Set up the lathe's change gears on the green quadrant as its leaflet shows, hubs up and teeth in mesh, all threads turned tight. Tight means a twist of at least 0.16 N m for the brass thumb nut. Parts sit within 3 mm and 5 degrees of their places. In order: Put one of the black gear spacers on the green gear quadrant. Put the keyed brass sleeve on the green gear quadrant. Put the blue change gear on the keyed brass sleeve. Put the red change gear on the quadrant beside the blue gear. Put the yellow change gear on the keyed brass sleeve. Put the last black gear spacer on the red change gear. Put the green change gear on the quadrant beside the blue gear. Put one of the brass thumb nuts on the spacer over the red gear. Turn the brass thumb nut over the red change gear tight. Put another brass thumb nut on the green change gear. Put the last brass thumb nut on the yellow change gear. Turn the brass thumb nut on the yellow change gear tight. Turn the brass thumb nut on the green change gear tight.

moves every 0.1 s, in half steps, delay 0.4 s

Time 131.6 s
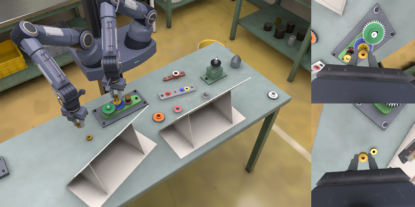C550 R404795467500600500596500472029e358694515 L445793510499600500403500524029e441690575

hold
hold
L504500504
hold
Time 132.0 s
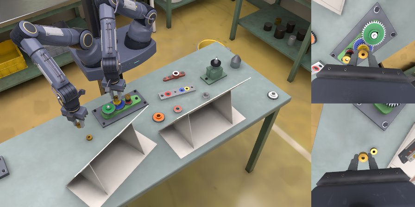C550 R403795467500600500596500472029e358693515 L445794510500600500403500524029e441690574

L504500504500504500500
L504500504500528500500
L504502504500556500500
L504502504500586500500
L504502504500606500500
L504502504500618500500
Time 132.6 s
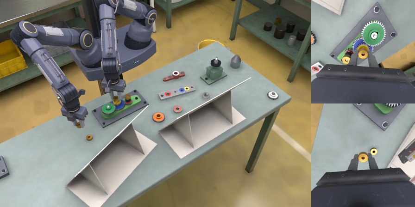C550 R404795467500600500596500472029e358693515 L444795510500600500404500527029e441690574

L504502504500618500500
L504502504500620500500
L504502504500618500500
L504502504500618500500
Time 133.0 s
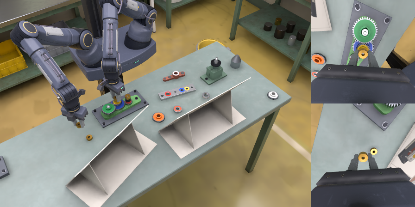C550 R404795467500600500596500472029e358693515 L444795510500600500439500579029e449687572

L504502504500620500500
L504502504500620500500
L503502506500618500500
L504502504500620500500
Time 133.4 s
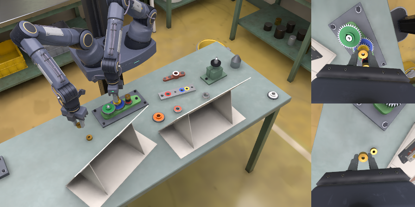C550 R404795467500600500596500472029e358693515 L444795510500600500520500598029e459686569

L506502505500620500500
L506502505500618500500
L506502505500620500500
L506502505500620500500
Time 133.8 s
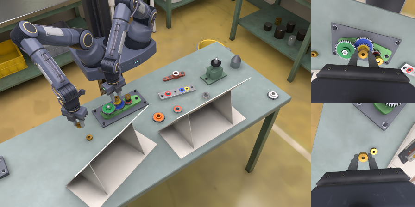C550 R404795467500600500596500472029e358693515 L444795510500600500587500549029e468686566

L504502504500618500500
L504502504500620500500
L504502504500620500500
L504502504500618500500
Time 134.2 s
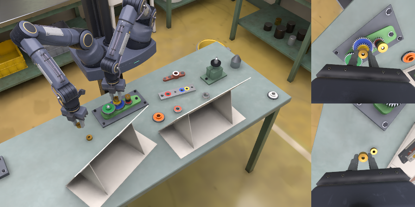C550 R403795467500600500596500472029e358693515 L445795510500600500594500467029e477688563

L504502504500618500500
L504502504500618500500
L504502504500618500500
L504502504500618500500
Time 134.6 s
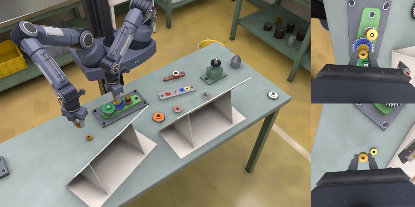C550 R404795467500600500596500472029e358693515 L445795510500600500537500407029e485691560

L504502504500620500500
L504502504500618500500
L504502504500620500500
L504502504500620500500
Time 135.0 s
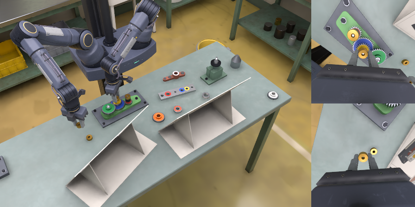C550 R404795467500600500596500472029e358693515 L445795510500600500454500411029e492696558

L504502504500616500500
L504502504500604500500
L504502504500586500516
L504502504500552500500
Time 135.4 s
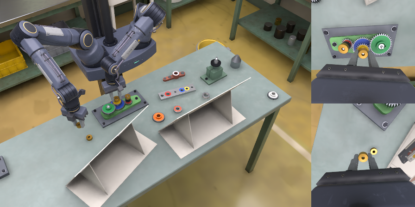C550 R404795467500600500596500472029e358693515 L445795510500600500403500476029e498701556

hold
hold
hold
hold
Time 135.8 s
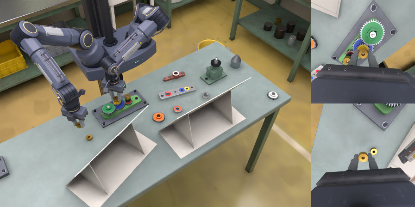C550 R404795467500600500596500472029e358693515 L444795510500600500410500543029e501704555

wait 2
L502496504500472500500
L502494504500440500500
L500496504500412500500
L500498502500396500500
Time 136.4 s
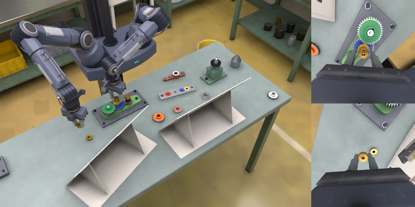C550 R404795467500600500596500472029e358693515 L445795510500600500411500546045e501705555

L502498502500384500500
L500496502500382500500
L500498504500382500500
L502498502500384498500e473482507
